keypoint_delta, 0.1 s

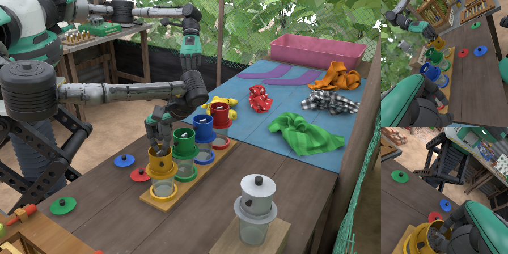R -87 480 708, 0 100 -1, -79 0 62, 1, tips 15 35 125, 16 59 126, 7 43 74, -10 41 66, -22 39 60. L -20 429 1125, 0 100 0, 7 0 100, 5, tips 15 -32 124, 15 -61 125, 6 -44 74, -10 -40 66, -21 -39 60. Base. Camera 649, -1 51 86, 100 1 0

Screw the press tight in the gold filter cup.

R500505500496500501504501496t500505500i501495500m500500500r500500500l500500500 L500500500500500504500500495t500500500i500499500m500500500r500500500l500500500 B500500500
